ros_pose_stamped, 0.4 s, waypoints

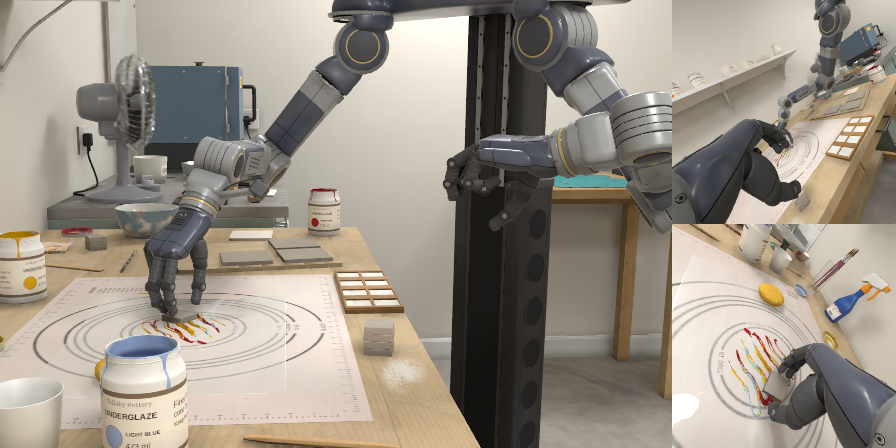R 560 -127 889, 1 0 -100, 97 25 1, 45, tips 15 17 124, 24 77 125, 6 77 125, -10 42 58, -22 40 53. L 363 272 1061, 0 -56 -83, -22 81 -55, 50, tips 15 -14 125, 24 -79 125, 6 -79 125, -10 -40 66, -21 -39 59. Base. Camera 1186 841 1206, -69 -70 -17, -71 70 0
right_pose: {position: {x: 0.5605, y: -0.1268, z: 0.8891}, orientation: {x: 0.611, y: 0.792, z: 0.002, w: 0.002}}
right_gripper: {position: 0.0452}
right_thumb: {thumb_x: 0.0152, thumb_y: 0.0168, thumb_z: 0.1242}
right_index: {index_x: 0.0241, index_y: 0.0771, index_z: 0.1252}
right_middle: {middle_x: 0.0062, middle_y: 0.0769, middle_z: 0.1250}
right_ring: {ring_x: -0.0098, ring_y: 0.0416, ring_z: 0.0580}
right_little: {little_x: -0.0219, little_y: 0.0401, little_z: 0.0526}
left_pose: {position: {x: 0.3631, y: 0.2716, z: 1.0609}, orientation: {x: 0.106, y: -0.950, z: 0.292, w: 0.033}}
left_gripper: {position: 0.0496}
left_thumb: {thumb_x: 0.0153, thumb_y: -0.0143, thumb_z: 0.1245}
left_index: {index_x: 0.0239, index_y: -0.0790, index_z: 0.1250}
left_middle: {middle_x: 0.0065, middle_y: -0.0788, middle_z: 0.1252}
left_ring: {ring_x: -0.0098, ring_y: -0.0399, ring_z: 0.0658}
left_little: {little_x: -0.0209, little_y: -0.0388, little_z: 0.0594}
base: {forward: 0.0000, left: 0.0000, turn_left: 0.000}

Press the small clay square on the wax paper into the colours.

right_pose: {position: {x: 0.5389, y: -0.1324, z: 0.8855}, orientation: {x: 0.611, y: 0.792, z: 0.002, w: 0.002}}
right_gripper: {position: 0.0463}
right_thumb: {thumb_x: 0.0152, thumb_y: 0.0156, thumb_z: 0.1242}
right_index: {index_x: 0.0241, index_y: 0.0775, index_z: 0.1252}
right_middle: {middle_x: 0.0062, middle_y: 0.0772, middle_z: 0.1250}
right_ring: {ring_x: -0.0098, ring_y: 0.0406, ring_z: 0.0650}
right_little: {little_x: -0.0210, little_y: 0.0393, little_z: 0.0559}
left_pose: {position: {x: 0.3628, y: 0.2715, z: 1.0610}, orientation: {x: 0.107, y: -0.950, z: 0.292, w: 0.033}}
left_gripper: {position: 0.0492}
left_thumb: {thumb_x: 0.0153, thumb_y: -0.0149, thumb_z: 0.1245}
left_index: {index_x: 0.0239, index_y: -0.0783, index_z: 0.1252}
left_middle: {middle_x: 0.0064, middle_y: -0.0789, middle_z: 0.1250}
left_ring: {ring_x: -0.0100, ring_y: -0.0399, ring_z: 0.0663}
left_little: {little_x: -0.0214, little_y: -0.0388, little_z: 0.0595}
base: {forward: -0.0001, left: 0.0001, turn_left: 0.000}
